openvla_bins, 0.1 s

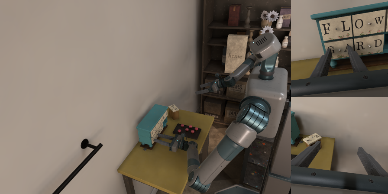R 450 -63 1827, -73 21 65, 49 -49 72, 112. L 90 298 1598, -87 -17 46, 48 -51 71, 48. Base. Camera 1199, -11 -84 -53

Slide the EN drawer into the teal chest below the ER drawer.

113 134 137 107 137 139 223 133 131 116 124 131 122 96 128 128 128
